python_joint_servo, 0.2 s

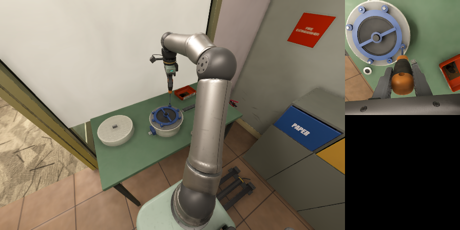R joints 46 33 39 75 -21 78 -77, 577 -207 302, 0 0 -100, 94 -34 0, 31. Torso joints 511. Base. Camera 2 110 723, 59 -34 -73, -50 -86 0
arm.servo_j([0.798, 0.584, 0.689, 1.314, -0.364, 1.367, -1.343])
arm.gripper.move(0.031)
torso.move(0.511)
base.move(0.000, 0.000, 0.000)

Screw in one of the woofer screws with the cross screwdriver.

arm.servo_j([0.855, 0.622, 0.794, 1.321, -0.435, 1.373, -1.741])
arm.gripper.move(0.022)
